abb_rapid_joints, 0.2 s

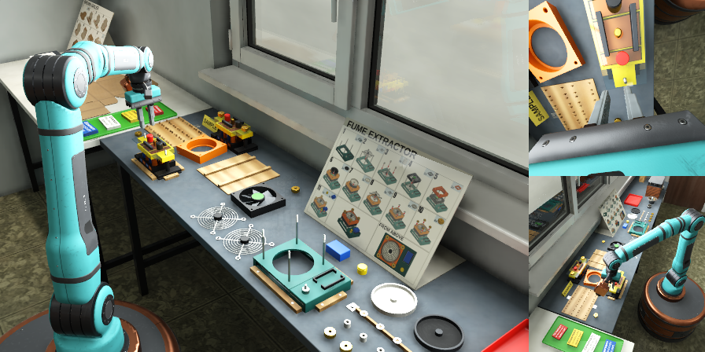R joints -64 6 101 -1 73 -45, 346 583 121, 1 -1 -100, -94 -33 -1, 26. Base. Camera 180 -1197 894, 27 83 -49, 95 -32 -2
MoveAbsJ [-64.1,6.3,100.9,-0.7,72.8,-45.1], vmax, fine, tool0;
g_MoveTo 25.9;
Set_base [0.0,0.0,0.0];

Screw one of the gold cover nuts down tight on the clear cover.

MoveAbsJ [-67.1,13.0,95.4,0.1,71.6,-73.8], vmax, fine, tool0;
Set_base [-0.1,0.0,0.0];
